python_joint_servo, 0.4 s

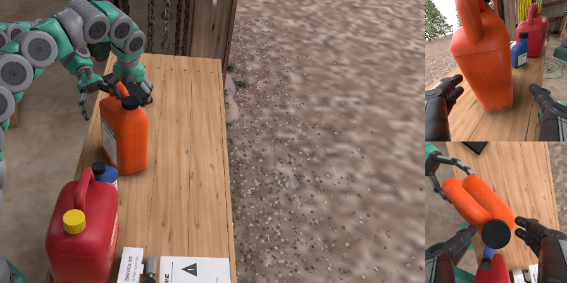R joints 24 7 -15 13 35 31 54, 641 -172 1153, 17 10 -98, 51 -86 0, 65, tips 0 -42 145, 12 40 147, -12 41 147. L joints -7 19 13 13 48 35 -43, 672 -2 1001, -26 -91 -32, -92 34 -22, 114, tips 0 66 146, 12 -65 147, -12 -65 146. Camera -150 -1013 1990, 63 42 -65, 62 -77 11
right.servo_j([0.423, 0.115, -0.253, 0.231, 0.609, 0.547, 0.935])
right.gripper.move(0.065)
right.move_thumb(0.000, -0.042, 0.145)
right.move_index(0.012, 0.040, 0.147)
right.move_middle(-0.012, 0.041, 0.147)
left.servo_j([-0.129, 0.336, 0.218, 0.229, 0.845, 0.605, -0.753])
left.gripper.move(0.114)
left.move_thumb(0.000, 0.066, 0.146)
left.move_index(0.012, -0.065, 0.147)
left.move_middle(-0.012, -0.065, 0.146)

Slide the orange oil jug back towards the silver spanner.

right.servo_j([0.447, 0.111, -0.228, 0.200, 0.583, 0.591, 0.959])
right.move_index(0.012, 0.039, 0.147)
left.servo_j([-0.095, 0.227, 0.276, 0.360, 0.661, 0.446, -1.291])
left.gripper.move(0.083)
left.move_thumb(0.000, 0.052, 0.145)
left.move_index(0.012, -0.045, 0.146)
left.move_middle(-0.012, -0.045, 0.146)
